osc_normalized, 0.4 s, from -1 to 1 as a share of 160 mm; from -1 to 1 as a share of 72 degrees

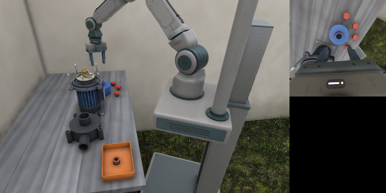R 607 -137 974, 0 0 -100, -61 -79 0, 62. Base. Camera 32 814 1401, 24 -82 -52, -96 -29 2

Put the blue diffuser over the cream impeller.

[0.008, -0.059, -0.432, 0.002, -0.002, 0.604, -0.13, 0.000, 0.000, 0.000]
